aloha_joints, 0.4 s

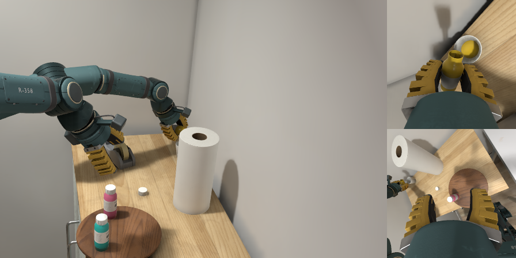R joints 23 14 54 118 -58 41 -92, 522 -69 1179, 56 13 -82, -33 -87 -37, 62. L joints -3 66 -45 45 29 42 96, 810 364 983, 49 11 -86, -71 -52 -47, 31. Torso joints 115. Camera 391 -936 1725, 30 83 -47, 95 -29 10
[-0.059, 1.149, -0.779, 0.792, 0.508, 0.726, 1.683, 0.35, 0.408, 0.242, 0.936, 2.051, -1.020, 0.717, -1.598, 0.71, 0.115]

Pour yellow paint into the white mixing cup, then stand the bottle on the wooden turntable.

[0.007, 1.093, -0.644, 0.841, 0.604, 0.687, 1.584, 0.00, 0.408, 0.242, 0.936, 2.051, -1.020, 0.717, -1.597, 0.70, 0.115]
